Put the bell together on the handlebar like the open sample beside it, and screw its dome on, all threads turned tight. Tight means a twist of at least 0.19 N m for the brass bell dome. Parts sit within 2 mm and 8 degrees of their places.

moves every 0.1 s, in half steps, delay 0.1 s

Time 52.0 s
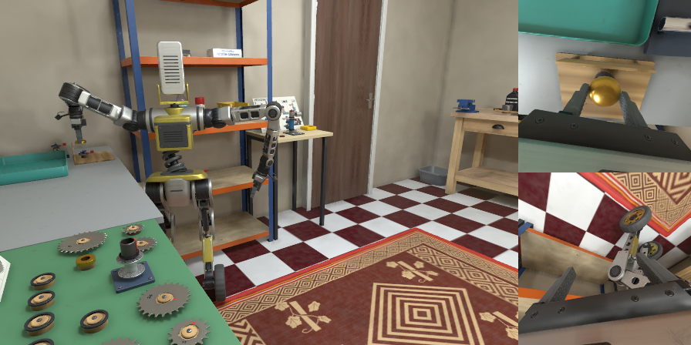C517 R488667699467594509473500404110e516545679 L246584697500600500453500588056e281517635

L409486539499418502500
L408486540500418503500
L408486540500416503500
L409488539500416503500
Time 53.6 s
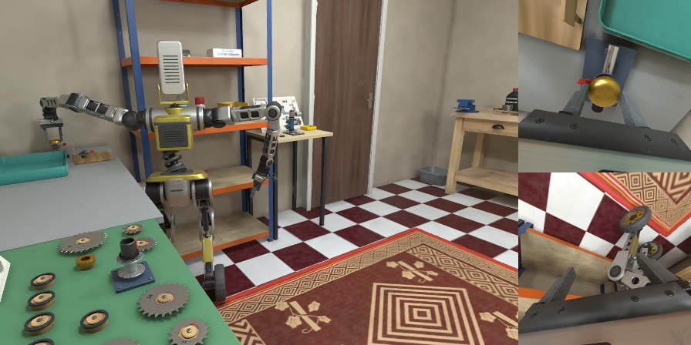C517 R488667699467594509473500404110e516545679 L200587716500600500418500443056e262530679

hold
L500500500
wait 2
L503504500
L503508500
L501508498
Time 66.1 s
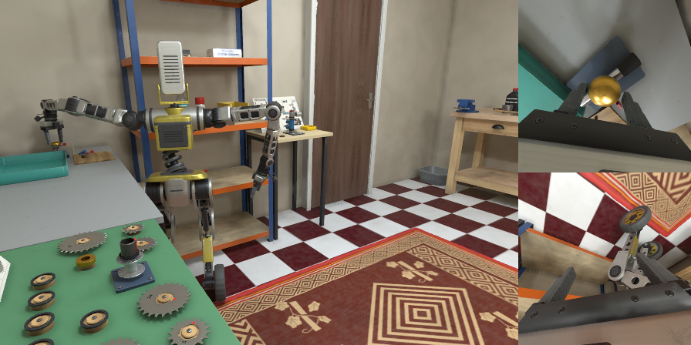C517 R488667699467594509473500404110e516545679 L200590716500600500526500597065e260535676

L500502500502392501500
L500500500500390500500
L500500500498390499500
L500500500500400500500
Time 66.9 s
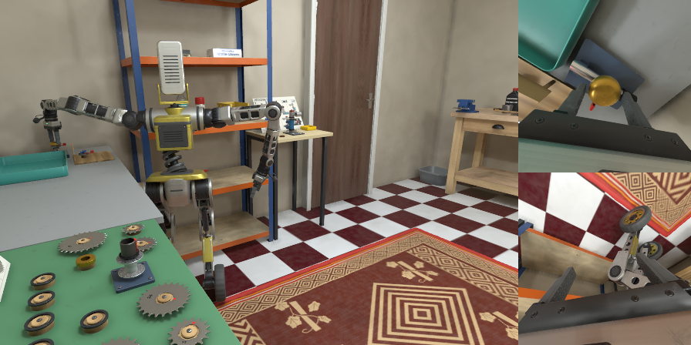C517 R488667699467594509473500404110e516545679 L200590716500600500419500558065e261534677

L500500500500500500460
L500500500500500500460
L500500500500500500460
L500500500500500500490
L500500500500508500490
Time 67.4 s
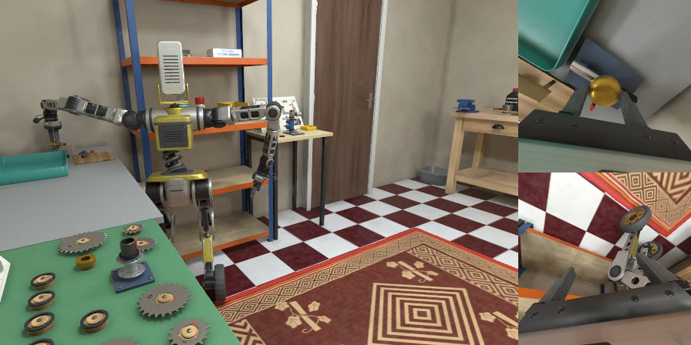C517 R488667699467594509473500404110e516545679 L200590716500600500419500558056e261534677

L500500500500546500490
L500500500500586500500
L500500500500604500500
L500500500500608500500
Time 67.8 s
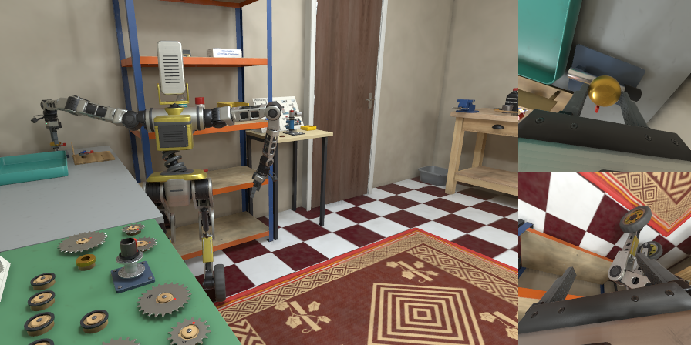C517 R488667699467594509473500404110e516545679 L200590716500600500443500582056e260534676

L500500500500610500500
L500500500500610500500
L499500502500608500500
L499500502500608500500
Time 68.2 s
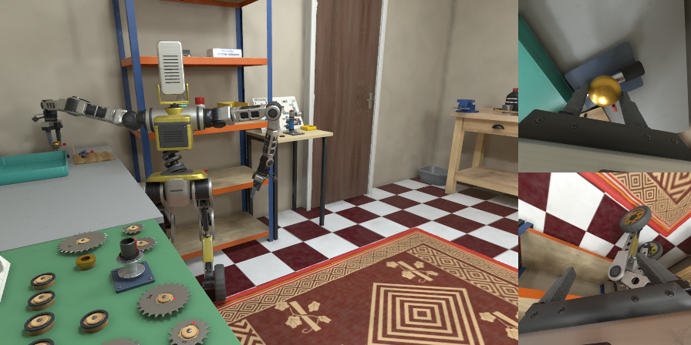C517 R488667699467594509473500404110e516545679 L200590716500600500521500598056e260535675

L499500502500610500500
L499500502500610500500
L499500502500608500500
L499500502500608500500
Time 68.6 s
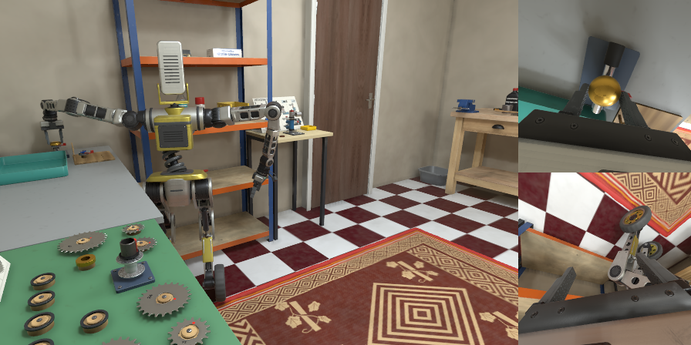C517 R488667699467594510473500404110e516545679 L200590716500600500586500551056e260536675

L499500502500608500500
L499500502500610500500e498510496
L499500502500610500500
L499500502501608498500
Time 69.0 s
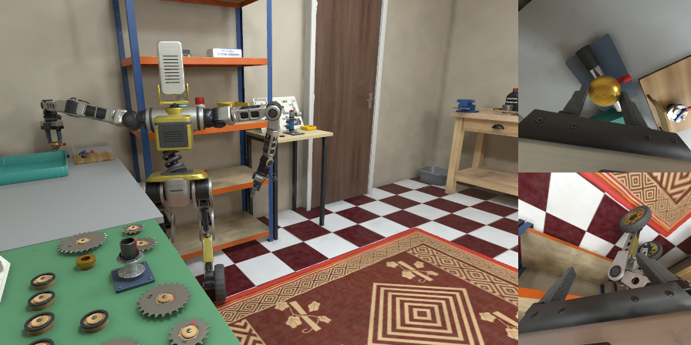C517 R488667699467594509473500404110e516545679 L200590716500600499596500472056e260538675

L500500503501608498500
L502500501500610500500
L500500500500610500500
L500500500500608500500
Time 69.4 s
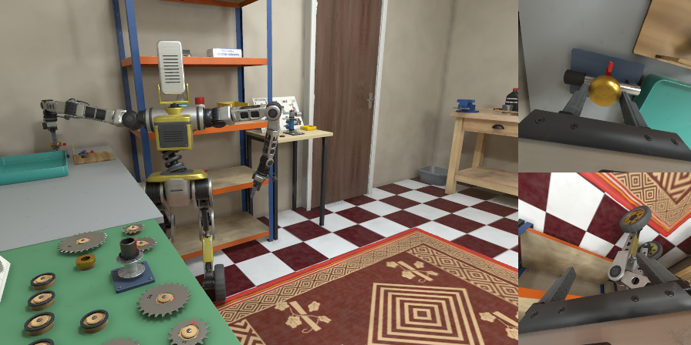C517 R488667699467594510473500404110e516545679 L200590716499600500545500411056e259539674

L500500500500608500500
L502500501498602499500
L502500501498564499500
hold
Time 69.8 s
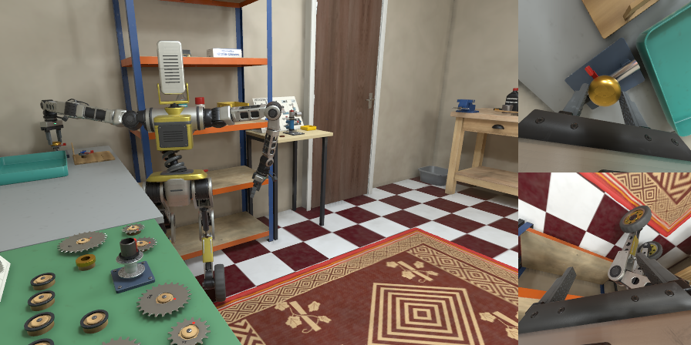C517 R488667699467594510473500404110e516545679 L200590716500600500467500406056e259539674

L500500500500504500500
hold
hold
L500500500500500500510
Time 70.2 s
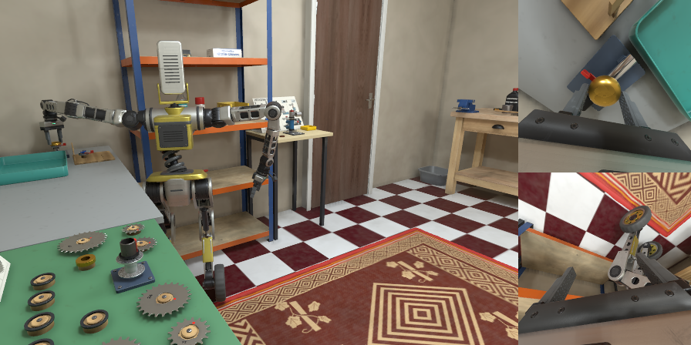C517 R488667699467594509473500404110e516545679 L200590716500600500458500409056e259539675

L500500500500500500509
L500500500500492500500
L500498500500450500500
L500498500500408500500e500502500
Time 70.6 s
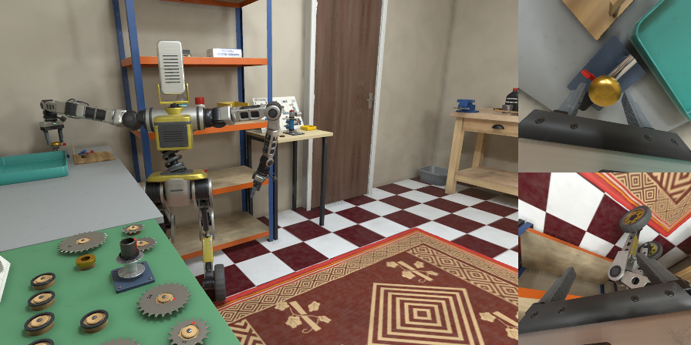C517 R488667699467594509473500404110e516545679 L200590716500600500460500408065e259539675

L500498500500390500500
L500500500500386500500
L500500500500384500500
L500500500500384500500
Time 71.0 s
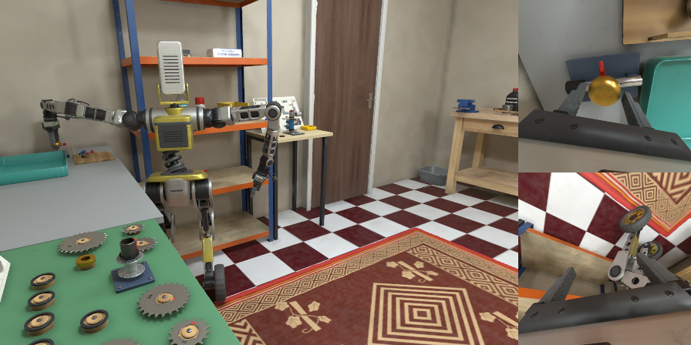C517 R488667699467594509473500404110e516545679 L200590716500600500535500406065e259539675

L500500500500384500500
L500500500500384500500
L500500500500386500500e500500500
L500500500500386500500
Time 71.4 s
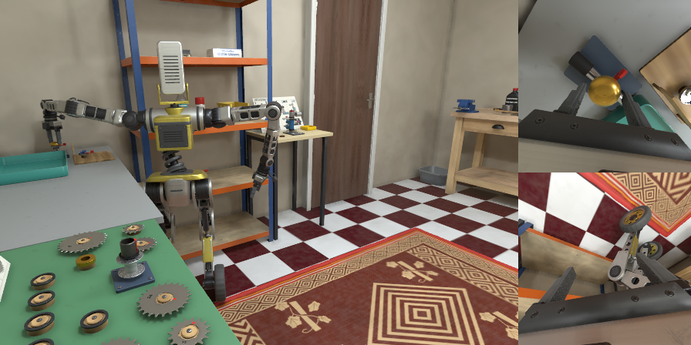C517 R488667699467594509473500404110e516545679 L200590716500600500594500467065e260537675

L500500500500384500500
L499500502499384502500
L500500500499386502500
L500500500500386500500
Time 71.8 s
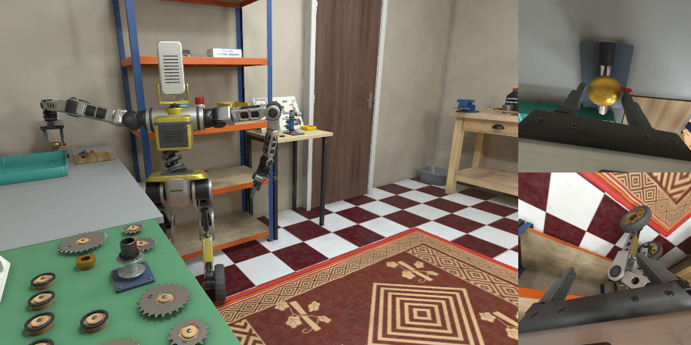C517 R488667699467594509473500404110e516545679 L200590716500600500586500550065e260536676

L500500500500384500500
L500500500500384500500e501500498
L500500500502386501500
L500500500500386500500
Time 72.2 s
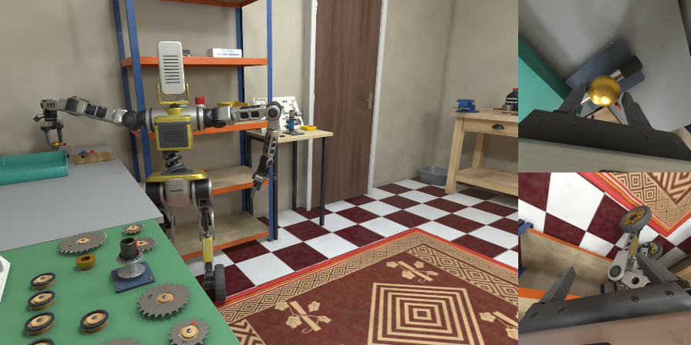C517 R488667699467594509473500404110e516545679 L200590716500600500517500599065e260535676

L500500500500384500500
L500500500500384500500
L500500500500386500500
L500500500500386500500
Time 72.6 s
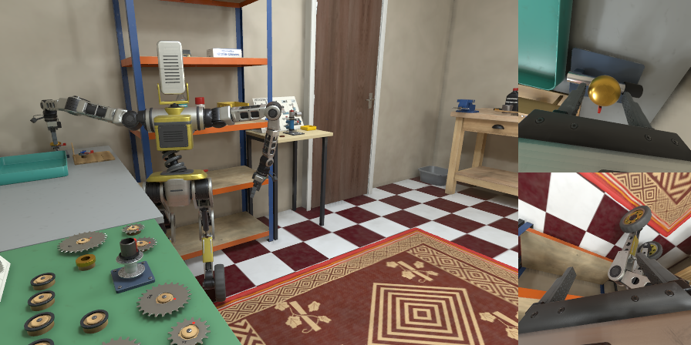C517 R488667699467594509473500404110e516545679 L200590716500600500436500577065e260534676

L500500500500384500500
L500498500500392500500
L500500500500434500500
L500500500500476500500
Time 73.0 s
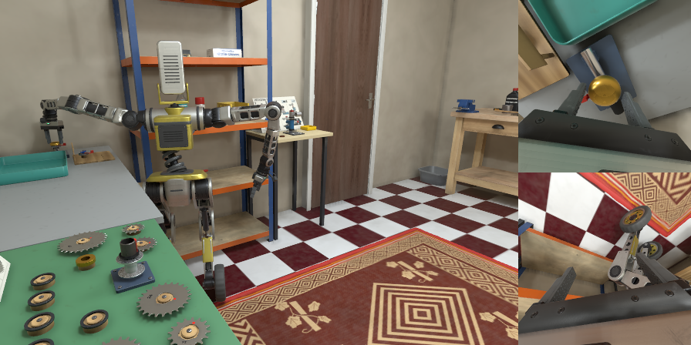C517 R488667699467594509473500404110e516545679 L200590716500600500400500503065e261532677

L500500500
hold
L500500500500502500460
L500500500500502500460
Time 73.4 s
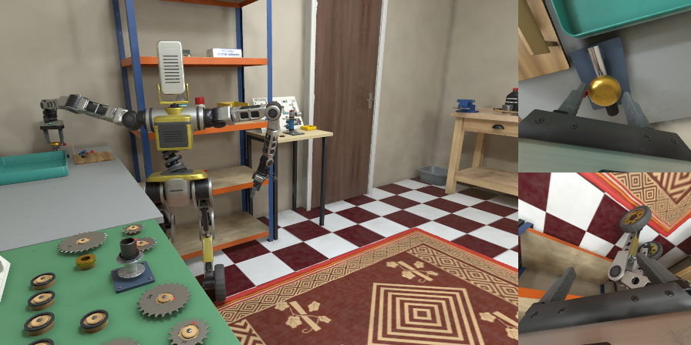C517 R488667699467594509473500404110e516545679 L200590716500600500400500492065e261532678

L500500500500500500490
L500500500500500500490
L500500500500508500490
L500500500500546500500e496510495
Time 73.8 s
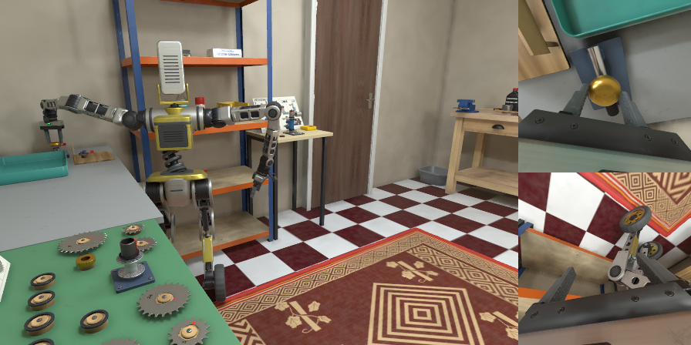C517 R488667699467594509473500404110e516545679 L200590716500600500400500493056e261532678

L500500500500588500500
L500500500500606500500
L500500500500608500500
L500500500500610500500
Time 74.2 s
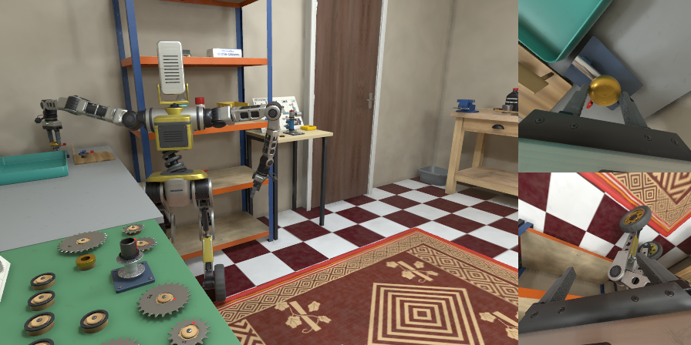C517 R488667699467594509473500404110e516545679 L200590716500600500416500554056e261534676

L500500500500610500500
L500500500500610500500
L500500500500610500500
L500500500500610500500
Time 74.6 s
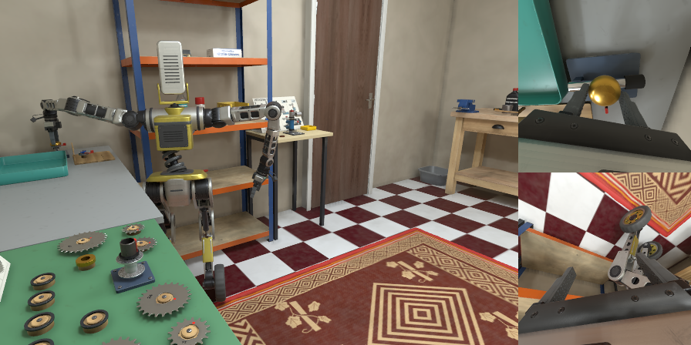C517 R488667699467594509473500404110e516545679 L200590716500600500483500599056e260535676

L500500500500608500500
L500500500500608500500
L499500502500610500500
L499500502500610500500
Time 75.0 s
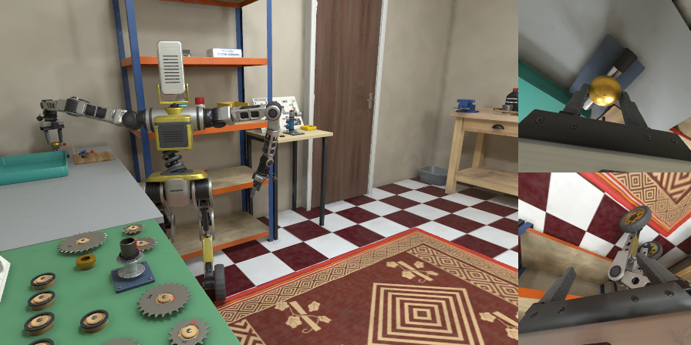C517 R488667699467594509473500404110e516545679 L200590716500600500561500579056e260536675

L499500502500610500500
L499500502500610500500
L500500500500610500500
L499500502500610500500e499512494
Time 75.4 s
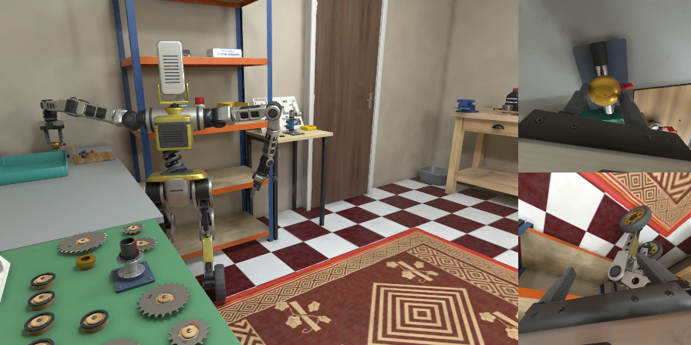C517 R488667699467594509473500404110e516545679 L200590716500600500600500509056e260537676

L499500502500610500500
L499500502500610500500
L500500500500610500500
L500500500501608498500
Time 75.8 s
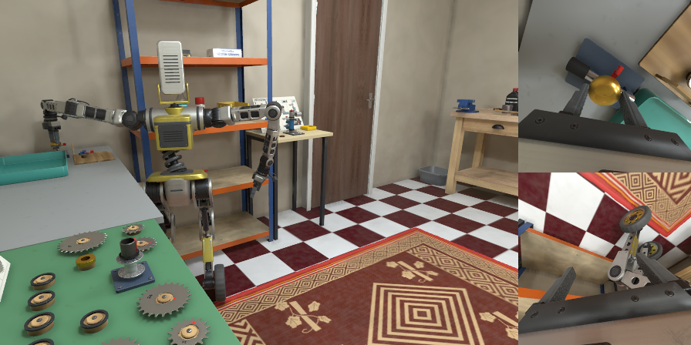C517 R488667699467594509473500404110e516545679 L200590716499600500574500432056e259538675

L500500500501602498500
L500500500500566500500
L502500501500528500490
L502502501500508500490
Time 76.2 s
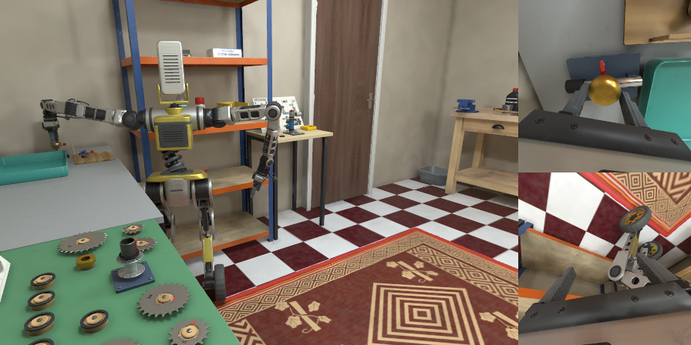C517 R488667699467594509473500404110e516545679 L200590716500600500525500403056e259539675

L500502500500502500490
hold
L500502500500502500500
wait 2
L500502500500514500500
L500502500500524500500
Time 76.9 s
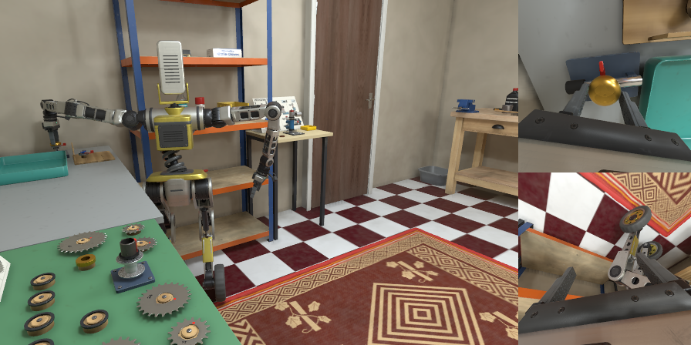C517 R488667699467594509473500404110e516545679 L200590716500600500524500403056e259539674

L500502500500520500500
hold
hold
L500502500500506500514
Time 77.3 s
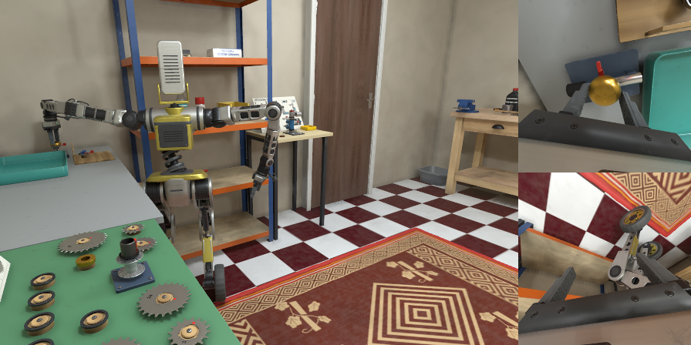C517 R488667699467594509473500404110e516545679 L200590716500600500515500401056e259539674

hold
hold
hold
L500496500500498500500
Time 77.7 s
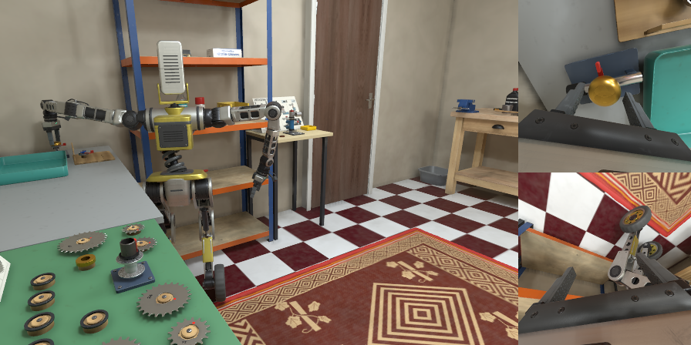C517 R488667699467594509473500404110e516545679 L200590716500600500513500401070e259539674

L502488501500494500500
L503476500500488500505
L512458496500478500500
L522446493500468500506
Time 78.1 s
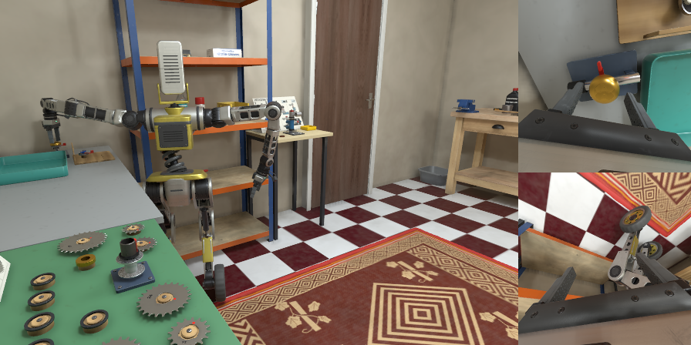C517 R488667699467594509473500404110e516545679 L201587716500600500520500402075e259538674

L532448489500466500500e498510464
L539456486500468500500
L541462487500468500500e499518463
L544464487498468499505e506494463
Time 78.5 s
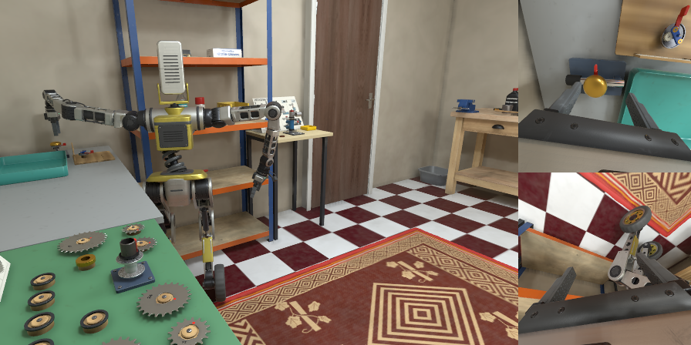C517 R488667699467594510473500404110e516545679 L208576714499600501543501410081e259539667

L549466483498470499500e514470456
L554470482500470500500e521456449
L554474482501470498503e525452451
L550478484501472498500e526452460
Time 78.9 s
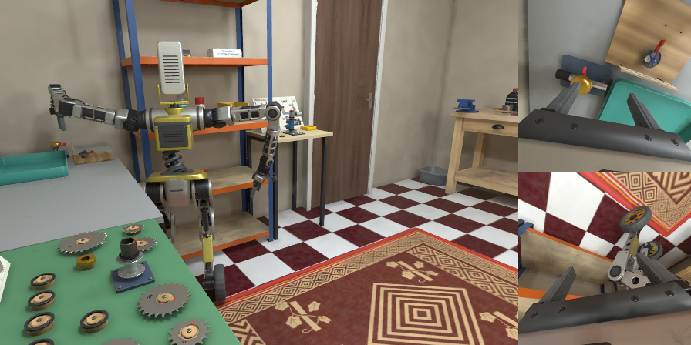C517 R488667699467594510473500404110e516545679 L219569710499600500563501422089e262534657

L538484488501478498500e522462472
L525490493500486497500
L512494496
L506498499500498500500
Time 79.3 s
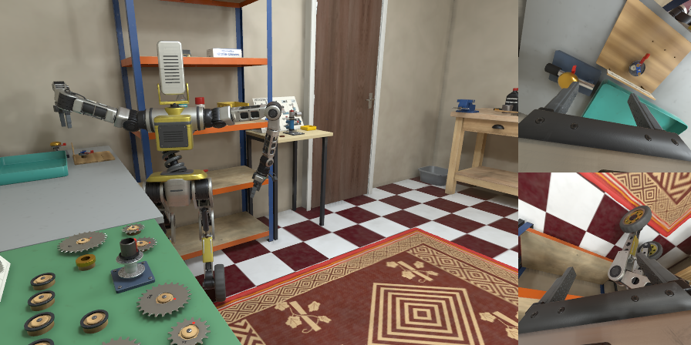C517 R488667699467594509473500404110e516545679 L226566708500600500574500432089e267527651

hold
hold
hold
hold
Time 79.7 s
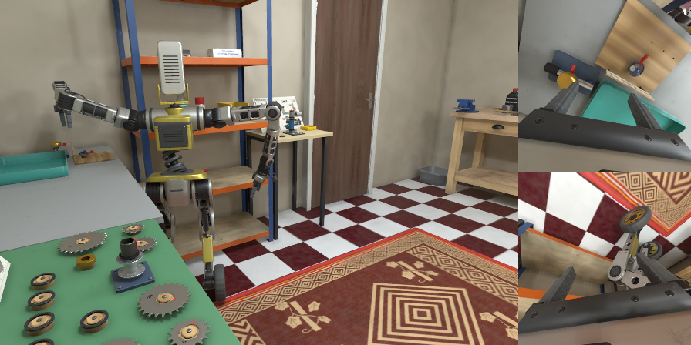C517 R488667699467594509473500404110e516545679 L226565708500600500574500433089e267526650

hold
hold
hold
hold
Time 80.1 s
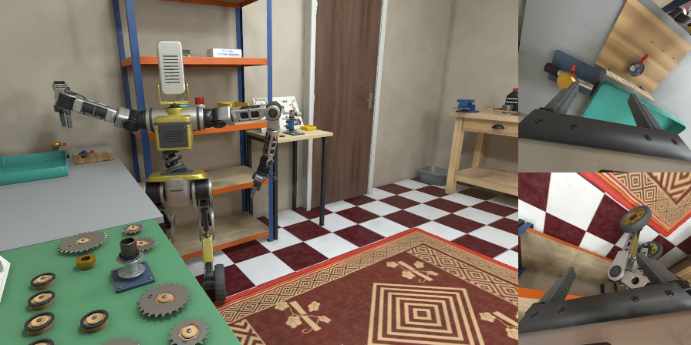C517 R488667699467594509473500404110e516545679 L226565708500600500574500433089e267526650

hold
hold
hold
hold
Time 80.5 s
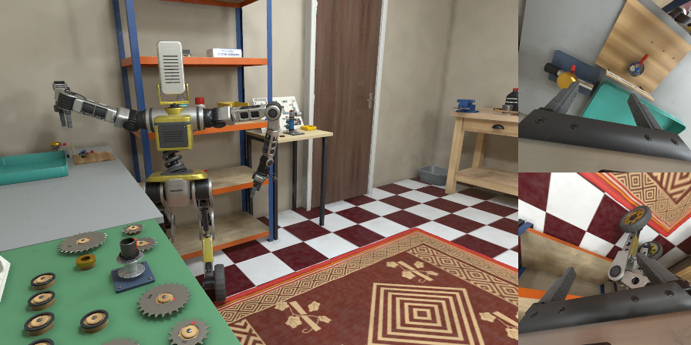C517 R488667699467594509473500404110e516545679 L226565708500600500574500433089e267526650

done
